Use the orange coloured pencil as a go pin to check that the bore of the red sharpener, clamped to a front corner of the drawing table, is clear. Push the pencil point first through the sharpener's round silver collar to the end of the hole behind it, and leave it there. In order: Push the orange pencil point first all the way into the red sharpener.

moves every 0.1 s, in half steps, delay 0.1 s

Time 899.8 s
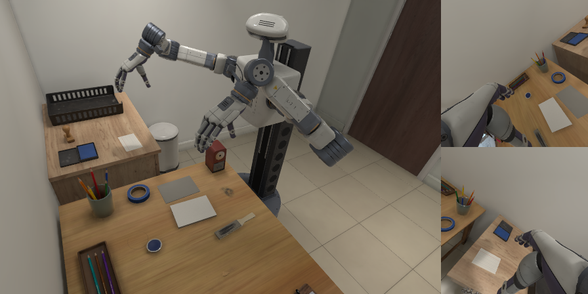C537 R417617501500600500414500448096t515488623i521606624m504606625r487607622l472604602e438603590 L505609404500600500586500552096t515512623i521394624m504394625r487393622l472396602e592610407

hold
Rm500498500
Ri498500500m500481499r500489501l500498501
Ri496500500m500456485r500458494l502476507
Ri495500500m502445462r502437467l506446496
Rm502459456r503449447l507439468
Ri498500500m502482469r502477457l505461455
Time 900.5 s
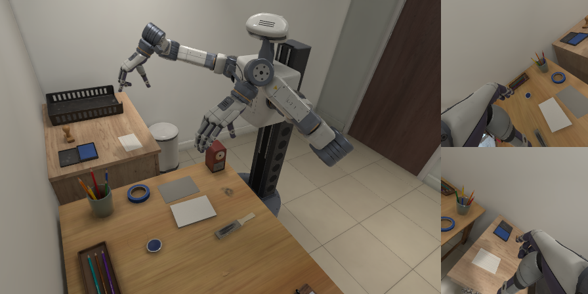C537 R417617501500600500414500448076t515488623i517605624m505553599r488550603l476563606e438603590 L505609404500600500586500552096t515512623i521394624m504394625r487393622l472396602e592610407

Rl501489465
Rm500499494r500500496l500500486
Rm500500495r500500498l500502495
Rr500500498l500501497 Lm500502500
Rr500500498 Li498500500m500519499r500511501l500502501
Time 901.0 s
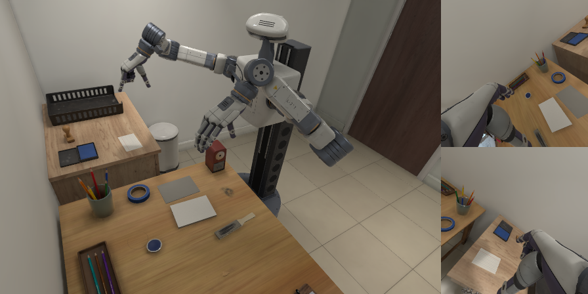C537 R417617501500600500414500448072t515488623i516605624m506543575r490540570l478539562e438603590 L505609404500600500586500552096t515512623i521394624m504394625r487393622l472396602e592610407

Rr500500498l501500498 Li496500500m500544485r500542494l502524507
Rr500500498 Li495500500m501555462r502563467l506554496
Lm502541456r503551448l507561468
Rr500501499 Li498500500m502518469l504537454
Rr500501499 Lm501504487l502511463
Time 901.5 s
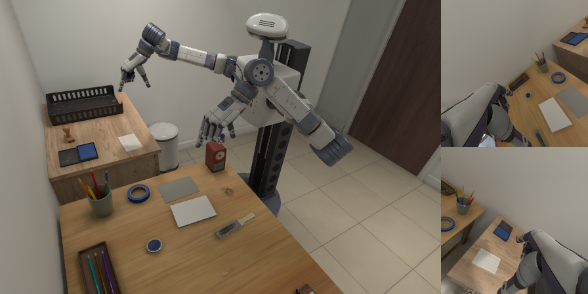C537 R417617501500600500414500448072t515488623i516605624m506544574r490540567l479539560e438603590 L505609404500600500586500552072t515512623i516396624m505455585r490460581l478459587e592610407

Lm500501494l500500484
Lm500500495r500499495l501500495
Ll500500498 B500500503
B500500510
B500499520
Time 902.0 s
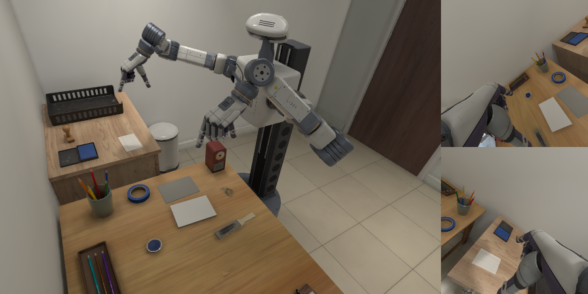C537 R417617500500600500415500448072t515488623i515605624m506544574r490540566l479539560e438603589 L506609404500600500585500552072t515512623i515394624m506456574r490460567l479461560e592610407

B500499530
B500499539
B500499548
B500498556
B500498562
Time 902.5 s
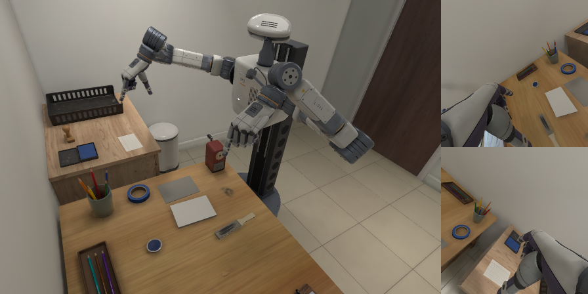C537 R425617480500600500423500436072t515488623i515605624m506544574r490540566l479539560e434603574 L526609397500600500577500564072t515512623i515394624m506456574r490460566l479461560e609610411

B499498569
B499498574
B500498577
B500498579
B499498580
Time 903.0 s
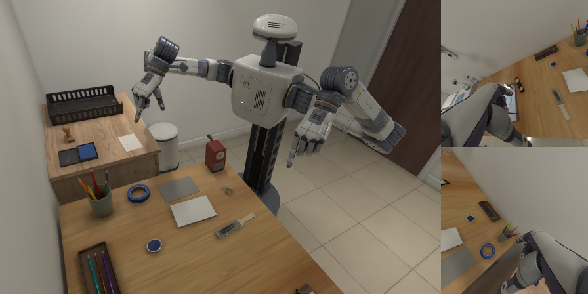C537 R448617446500600500443500418072t515488623i515605624m506544574r490540566l479539560e431603539 L568609393500600500557500582072t515512623i515394624m506456574r490460566l479461560e642610428

B498498581
B499498579
B499498577
B499498572
B499498567
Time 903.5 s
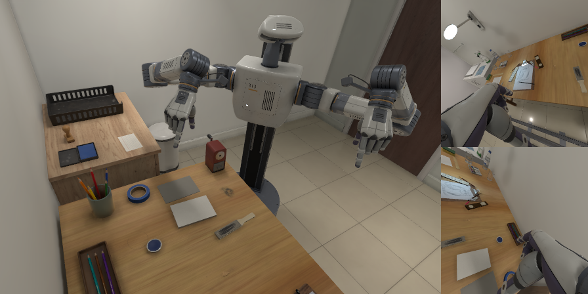C537 R483617417500600500469500405072t515488623i515605624m506544574r490540566l479539560e439603501 L613609402500600500531500595072t515512623i515394624m506456574r490460566l479461560e674610458

B498499561
B499499553
B499499544
B499500536
B500499525
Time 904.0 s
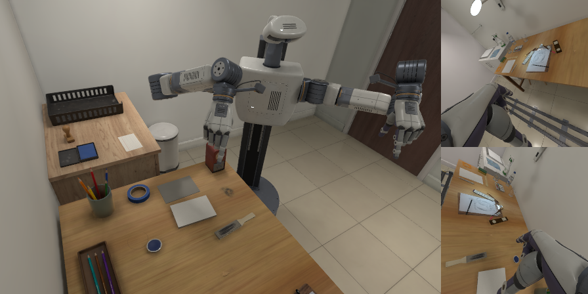C537 R510617405500600500488500401072t515488623i515605624m506544574r490540566l479539560e452603476 L640609415500600500512500599072t515512623i515394624m506456574r490460566l479461560e691610485

B500499516
hold
hold
hold
hold
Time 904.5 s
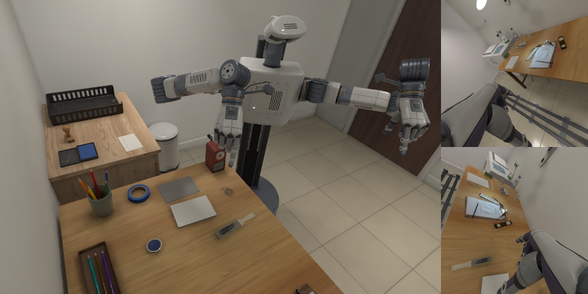C537 R517617402500600500493500400072t515488623i515605624m506544574r490540566l479539560e456603470 L647609419500600500507500600072t515512623i515394624m506456574r490460566l479461560e694610491

hold
hold
R487502500500504500500t500511501i500489501 L489502501500500503500t500489501i500511501
R472506500500508500500 L473506499501502506500
R444512499501516498500t500513501i500487500 L448512497503502510500t500487501i500513500
R421516496502524497500t500510497i499487489 L426516497504504514500t500490497i500513489
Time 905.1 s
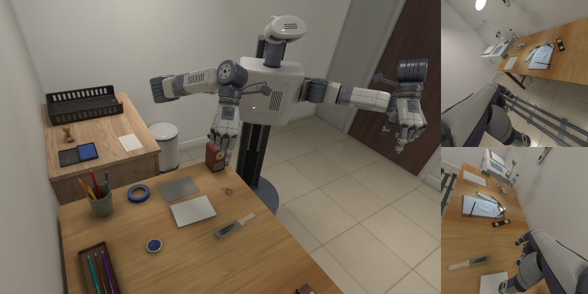C537 R513618402500600500490500401056t515498624i516595625m506544574r490540566l479539560e455604471 L643610419497600500507500600056t515502624i515405625m506456574r490460566l479461560e694610491

R398520496502530497500t500512490i500486484 L404522498506504518500t500488490i500514484
R387524494502532497500t501513483i501489485 L393524496508504522500t501487483i501511485
R383524496501534498500i502490492 L388526495508504522500i501510492
R381524495502536497500t501510491i502490497 L388526495508506522500t501490491i501510497e468504454
R383524496502536497500t500510497i501489500 L388526495507506523500t500490497i501511500e467508455
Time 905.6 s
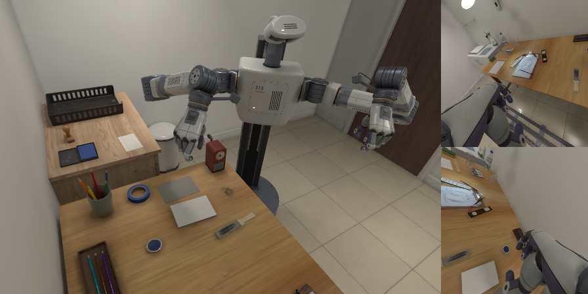C537 R487623402503600501463502407028t516515608i517574608m506544574r490540566l479539560e444607480 L617615418481598507511495599028t516485608i516426608m506456574r490460566l479461560e688611481

R383524496502536497500t501510499i500495500 L388524495507504523500t501490499i501505500e465508457
R384524497501534498500i499500500 L388526495507504523500t501491499i501505500e462516454
R383524496503534500500t500503498i501495497m500500499r500500498l500500499 L388526495505504522500t500498498i501505497m500500499r500500499l500500499e455518451
R383524496503534500500t500498500i501497500m500500501r500500499l500499500 L388526495507506523500t500503500i500502500m500500501l501500500e455522454
R383526496502536497500t500501500i500498500m500500501 L387528497507506523500t500500501m500500501e449522454
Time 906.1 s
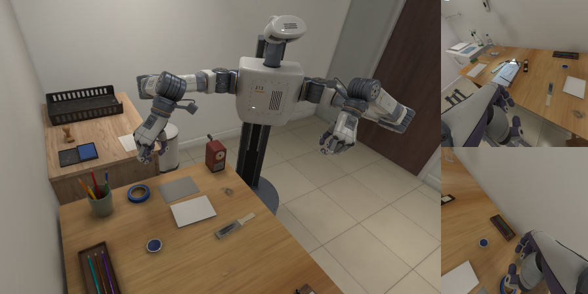C537 R460629401506600502439505421014t517527606i517567607m506543574r490540566l479539559e437610489 L590621418464592513516492598011t517472606i518435607m506456574r490460566l479461560e678614469

R383522496502536497500t500502500i500498500m500500501 L388528495508504522500t500498501m500500501
R381524495501536498500t501512496i502490495m500500497r500500498l500501498 L388528495507504521500t500496500
R383524496501534498500t500502499i500498499m500500499r500500501l500501500 L388526495505504522500t500492497i501508497m500500498r500500499l500500499
R383524496501534498500t500499501i499503502m500500501r500500501 L388526495507504523500t500499500i500501500m500499500r500500501l499500500
R384524497501534498500 L388528495507504523500i500499500m500500501r500500501
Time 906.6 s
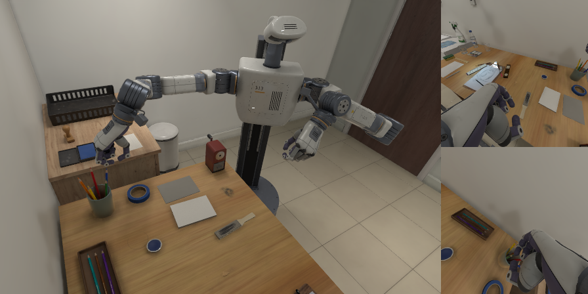C537 R427636400510599502416510446004t517532604i519560605m506543573r490540565l479539559e435612492 L558628418447582522523489597006t517468605i518439607m506457573r490460565l479461559e663621457

R386526496501534498500 L387528497507504523500m500500501l500500501e433532469
R398528496501528498500i500501500 L388528495505504522500e432532473
R416530497502522501500 L390528497505504522500e426536477
R438530497502514501500 L390528497507504523500e425540481
R457528496 L388528495507504523500e420538485
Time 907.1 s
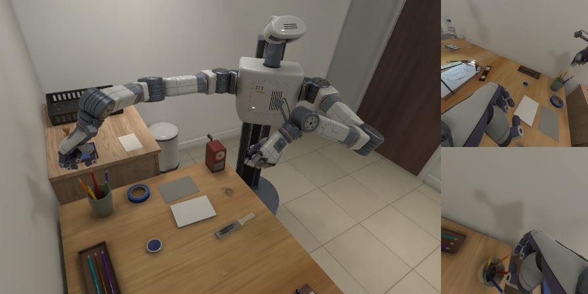C537 R401643400512599501406512469010t517529606i518565608m506543575r490540566l478540559e439612487 L529635417433568530530488595010t517471607i518436607m506456574r490460566l479461560e645629450

R476522498499502502500 L388528495505504522500
R486514499 L388528495505504522500
L400526497507504521500
R498502499500500500500 L416522497505504517500
R503500500 L443514498503502512500
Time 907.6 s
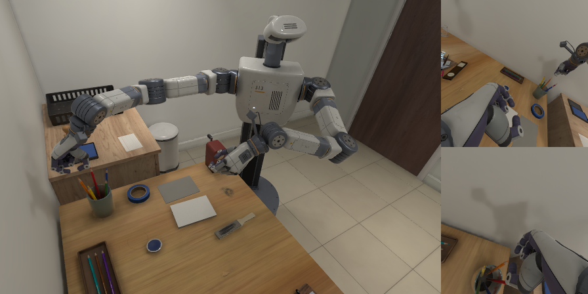C537 R396647400512599500405511471010t517529606i518565608m506543575r490540566l478540559e440613485 L501641417423553537536488593010t517471607i518436607m506457574r490460567l479461560e624639448

L466508498502500507500
L486502499
hold
L500500500
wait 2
R500506500
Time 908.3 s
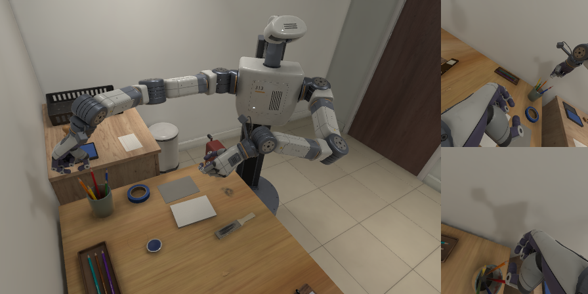C537 R396647400512599501405511471010t517529606i518565608m506543575r490540566l478540559e440613484 L494642417421549538537488592010t517471607i518436607m506457574r490460567l479461560e616642448

R499514502
R499528502
R500538503499500502500
R505544504
R506548505
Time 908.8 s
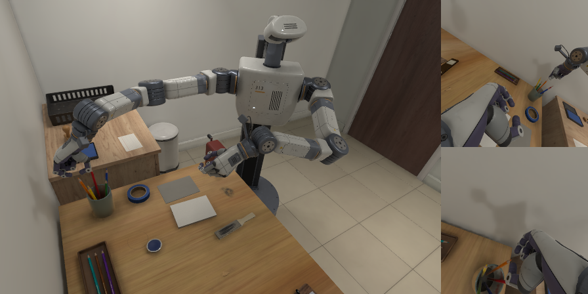C537 R396652400511599500405511471010t517529606i518565608m506543575r490540566l478540559e439615486 L494642417421549538537488592010t517471607i518436607m506457574r490460567l479461560e616642448

R509548505
R509546502
R507536501
R504524501t500505500i500495500
hold
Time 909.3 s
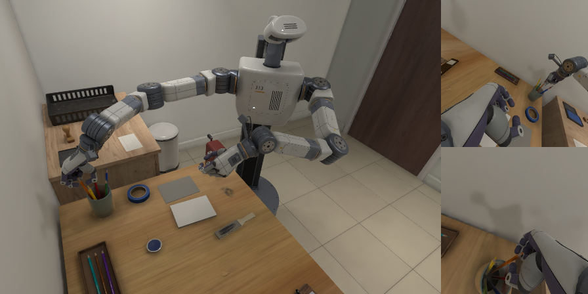C537 R398663401511599500405511471010t517529606i518565608m506543575r490540566l478540559e437620489 L494642417421549538537488592010t517471607i518436607m506457574r490460567l479461560e616642448

R500500500i500495500
R500496500i500495500
R500494500t500501500i500495500
Rt500502500i500495500
R497496500t500503500i501495500
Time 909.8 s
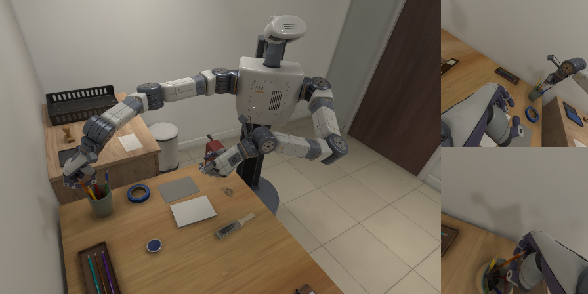C537 R398664401511599500405511471001t517534606i518558608m506543574r490540566l478540559e436621489 L494642417421549538537488592010t517471607i518436607m506457574r490460567l479461560e616642448

R497496500t500503500i501495499
R500496500t500499500i500499499
R500496500t500501498i500498498m500500499r500500499l500500499
R500496500t501504497i501496497m500500497r500500497l500500497
Rl501500497
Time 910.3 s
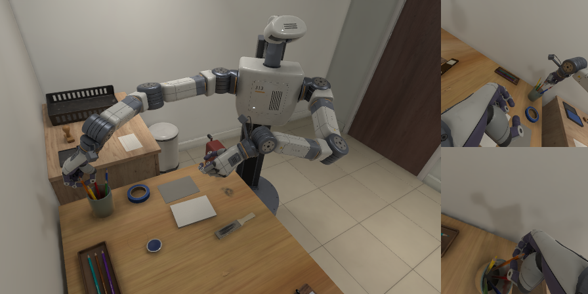C537 R398663401511599500405511471000t517535606i519554608m506543574r490540566l478540559e436620489 L494642417421549538537488592010t517471607i518436607m506457574r490460567l479461560e616642448

Ri501496498m500500497r500500497
Rt501504499m500500497r500500497l501501498
Rm500500497l501501498
Rm500500497r500500497l500500498
R500496500i500496498m500500497r500500497l500500498
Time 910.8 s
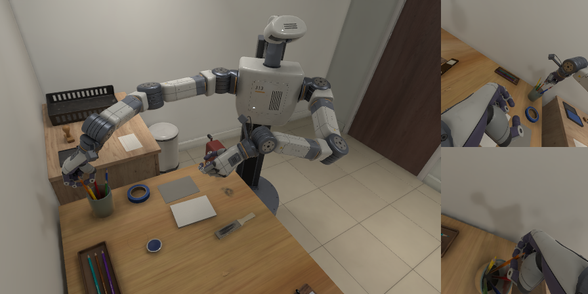C537 R398663401511599500405511471000t518536606i519554608m506543569r490540561l479540555e436620489 L494642417421549538537488592010t517471607i518436607m506457574r490460567l479461560e616642448

R498486499
R498468499m500500497r500501497l500501498
R497450500
R498434499
R498424499m500501498r500501499l500501499
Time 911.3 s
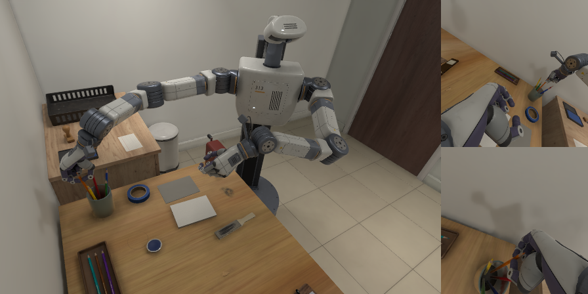C537 R397659401511599500405511471000t518536606i519554608m506543565r490541558l478541552e437618488 L494642417421549538537488592010t517471607i518436607m506457574r490460567l479461560e616642448

R501418498
R506416502
R515414504m500501499r499501499
R523410506
R531406509
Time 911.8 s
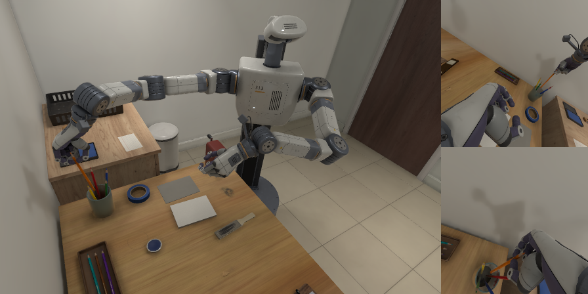C537 R398639401511599500405511471000t518536606i519554608m506544563r490542556l478542551e440609485 L494642417421549538537488592010t517471607i518436607m506457574r490460567l479461560e616642448

R538410510
R548428513500498497500
R562456519495496493500
R575490524492494488500
R587518529490492484500
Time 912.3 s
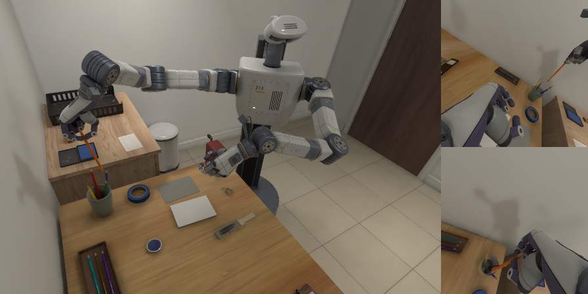C537 R410617404513599498406512469000t518536606i519554608m506545563r490542556l478542551e440601487 L494642417421549538537488592010t517471607i518436607m506457574r490460567l479461560e616642448

R599536530489490481500
R603544531488488480500
R603546531486488479500
R603546531486488479500
R602546533488488480500
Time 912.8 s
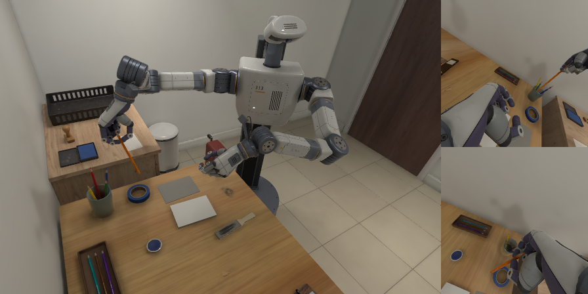C537 R435624411527596489411521459000t518536606i519554608m506545563r490542556l478542551e431610500 L494642417421549538537488592010t517471607i518436607m506457574r490460567l479461560e616642448

R603546531488488480500
R603546528486488479500
R603546528486488479500
R602544530488488480500
R598538527488488480500
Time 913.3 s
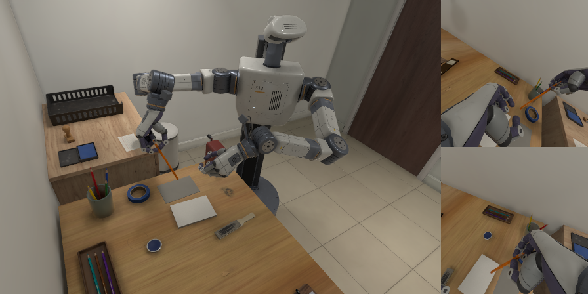C537 R461635418543588482420529448000t518536606i519554608m506545563r490542556l478542551e426617509 L494642417421549538537488592010t517471607i518436607m506457574r490460567l479461560e616642448

R587526519490492484500
R573510507493494489500
R555498498495496493500
R532492495
R514492496
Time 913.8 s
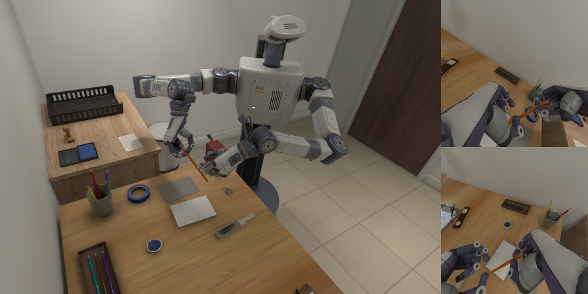C537 R482640421554581478427532440000t518536606i519554608m506545563r490542556l478542551e426620510 L494642417421549538537488592010t517471607i518436607m506457574r490460567l479461560e616642448

hold
hold
hold
L493504502500500503500
L488510506
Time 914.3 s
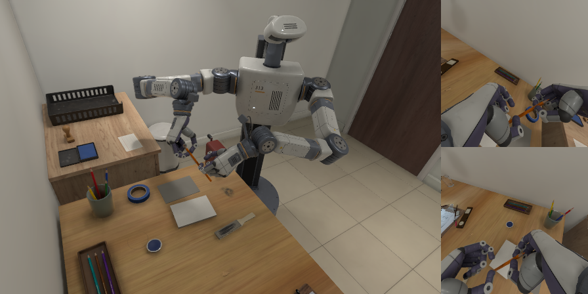C537 R484639421554581478427533440000t518536606i519554608m506545563r490542556l478542551e427620508 L494642417421549538537488592010t517471607i518436607m506457574r490460567l479461560e616642448

R500500500 L478516511500500503500
L474518513500502503500e485508503
L476518511e486504502
L484512508
L492506504
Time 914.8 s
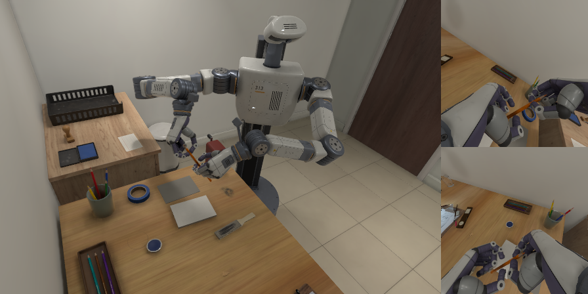C537 R484639421554581478427533440000t518536606i519554608m506545563r490542556l478542551e427620508 L489646420421547539538489592010t517471607i518436607m506457574r490460567l479461560e613644449

hold
hold
Lt500495500i500505501
hold
Li500505500
Li501506500
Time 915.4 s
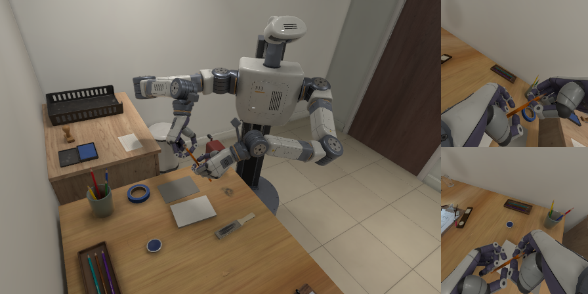C537 R484639421554581478427533440000t518536606i519554608m506545563r490542556l478542551e427620508 L488647420421547539538489592005t517468607i518439609m506457574r490460567l479461560e612644449

Lt500498500i501506500
Li501506500
Lt500497500i500505499
Lt501498498i501504497r500500499l500500499
Lt502492494i502509493m500500497r500500497l500500498
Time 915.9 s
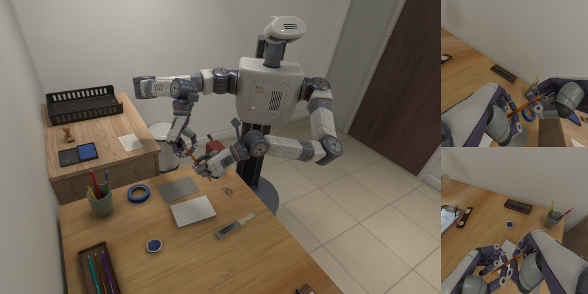C537 R484639421554581478427533440000t518536606i519554608m506545563r490542556l478542551e427620508 L488647420421547539538489592000t517465607i519446609m506457574r490460567l479461560e612644449

Lt502486491i503514490l501500497
Lt502485491i503514490m500500497r500500497
Lt502484491i503515491m500500497r500500497l501499497
Lm500500497r500500497
Lm500500497r500500497l500500498
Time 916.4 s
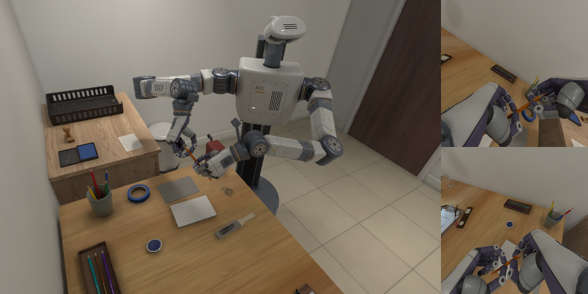C537 R484639421554581478427533440000t518536606i519554608m506545563r490542556l478542551e427620508 L488647420421547539538489592000t518464606i519448607m506456570r490460563l479461556e612644449

Lt501483489i503514490m500500497r500500497l500500498
hold
Rt500502499i500498499 Lm500500497r500499497l500499498
Rt500500499i500499500
Rt500498500i500502500
Rt500496501i499504500 Lm500499498r499499499l500499499
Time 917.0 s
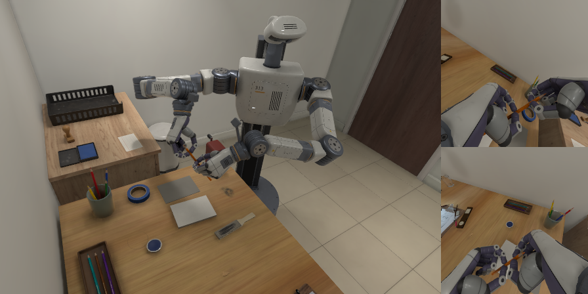C537 R484639421554581478427533440000t517535606i519554608m506545563r490542556l478542551e427620508 L488647420421547539538489592000t518464606i519449607m507456565r491459558l479460553e612644449

Rt500497500
Rt500499500i500502500
Rt500502500 Lr500499499l500499499
Rt500502500
R497496500t500494500i499509500m500499505r500498503l500500502 L503502500
R493492502m500499506r500498506l501498505 L506508499
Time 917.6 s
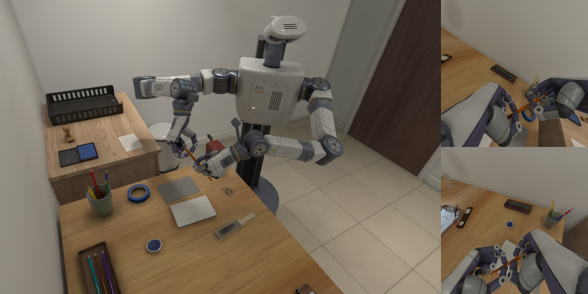C537 R484639421554581478427533440003t517534606i519558608m506545563r490542556l478542551e427620508 L488647420421547539538489592000t517464606i519448607m507455563r490458556l478458551e612644449

R489486504502498501500m500500506r500499505l500499503 L511516499
R484482508503496502500m500500506l501498505 L518524499497502498500
R481486508508492506500m500500505r500500502 L527528504492506494500
R481500505511488512500m500499504 L534530512485510490500
R489516501513484516500r500500502l500500502 L536528519480516487500
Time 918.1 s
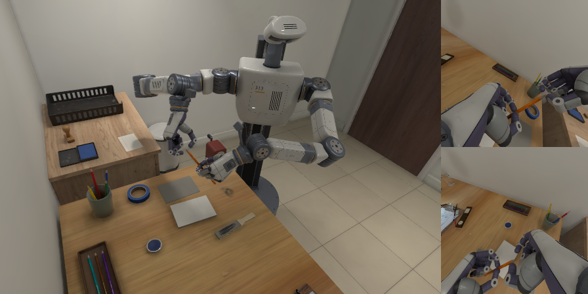C537 R481636422553583482428533439013t517527606i518567608m506544572r490541562l479540557e426619509 L492651420422549539539490591000t517464606i519448608m507455563r490458556l478458551e616646450

R493526499513484518500r500500502 L538528523475520483500
R497526500513486516500m500500501r500500502 L538526526474520482500
R499518502510490510500r500500502 L539524528472522480500
R500510500505494507500 L537524530472522480500
L537524530473522479500
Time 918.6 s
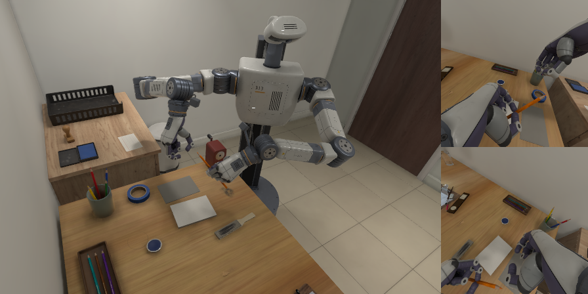C537 R479641423544590497432531434013t517527606i518567608m506543574r490540565l478540559e428619505 L502659426436568537553503585000t517464606i519448608m507455563r490458556l478458551e625645450

L537526530473522479500
L537526530472522480500e530476498
L539526531472522480500
L539526531472522480500
L537526530472520480500
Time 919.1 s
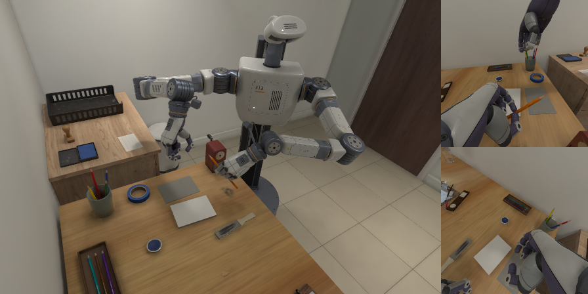C537 R479642423543590498432531433013t517527606i518567608m506543574r490540566l478540559e428619504 L512666432454584530568511573000t517464606i519448608m507455563r490458556l478458551e633640449

L537528530473520479500
L533524532477520481500
L528522532478518483500
L518518532483514486500
L505510529489510491500
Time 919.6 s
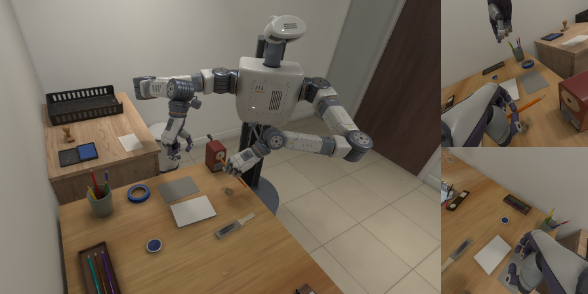C537 R479642423543590498432531433013t517527606i518567608m506543574r490540566l478540559e428619504 L523673440475596513582514555000t517464606i519448608m507455563r490458556l478458551e638637449

L497506523495506496500
L493502518
L494500511500500500500
hold
hold
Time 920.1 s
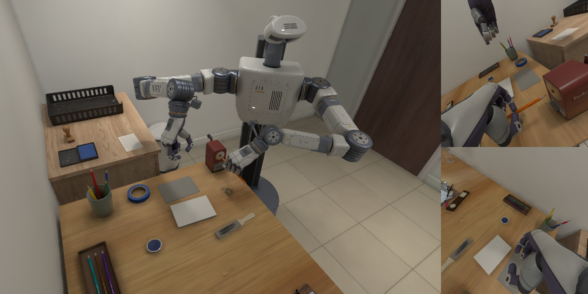C537 R479642423543590498432531433013t517527606i518567608m506543574r490540566l478540559e428619504 L523675446479597509586514550000t517464606i519448608m507455563r490458556l478458551e637637449

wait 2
L498502503
L495502506500502500500
L494502508
L494500508500502500500
L494502511
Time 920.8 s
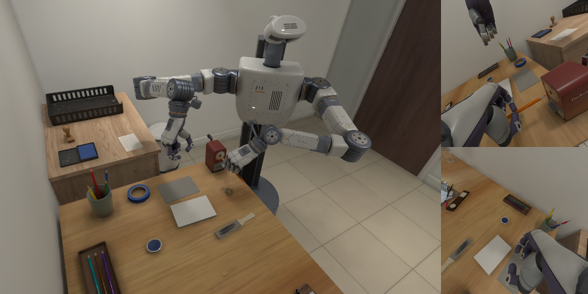C537 R479642423543590498432531433013t517527606i518567608m506543574r490540566l478540559e428619504 L522675447479597509586514549000t517464606i519448608m507455563r490458556l478458551e636637449

L494502511500502500500
L494500511
L493500509
L493500512
L493500512
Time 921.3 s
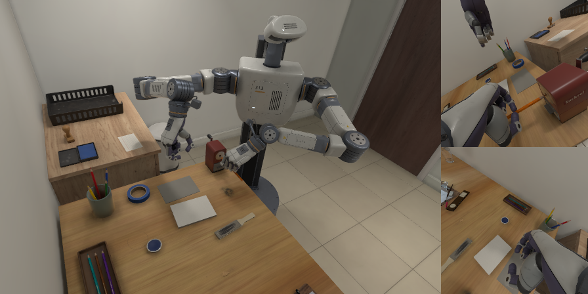C537 R479642423543590498432531433013t517527606i518567608m506543574r490540566l478540559e428619504 L521675449480597509586513549000t517464606i519448608m507455563r490458556l478458551e635638449

L494500511
L494500508
L493500509
L494500511
L494500511
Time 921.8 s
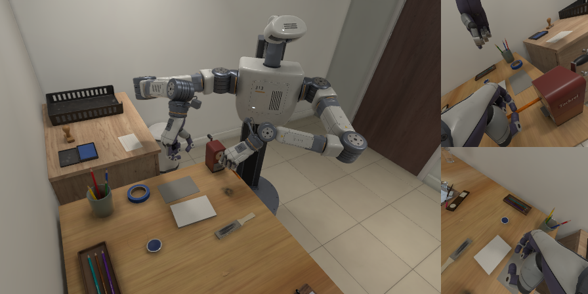C537 R479642423543590498432531433013t517527606i518567608m506543574r490540566l478540559e428619504 L519675452480597509586514549000t517464606i519448608m507455563r490458556l478458551e633638449

L494500511
L494500511
L494500511
L494500511
L494500511e491498498
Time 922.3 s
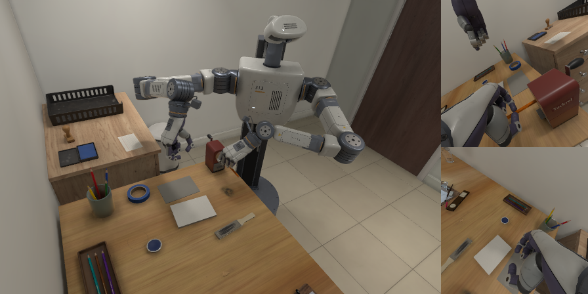C537 R479642423543590498432531433013t517527606i518567608m506543574r490540566l478540559e428619504 L517675454480597509586514549000t517464606i519448608m507455563r490458556l478458551e631639448

L493500509e493494497
L493500509
L494500511
L494500511
L494500511
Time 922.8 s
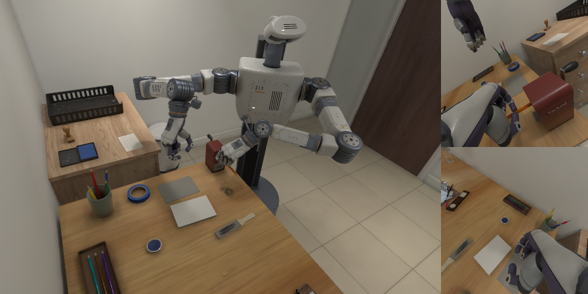C537 R479642423543590498432531433013t517527606i518567608m506543574r490540566l478540559e428619504 L516675457480597509586514548000t517464606i519448608m507455563r490458556l478458551e629638448

L494500511
L494500511
L493500509
L493500509
L494500511t503483490r500499500
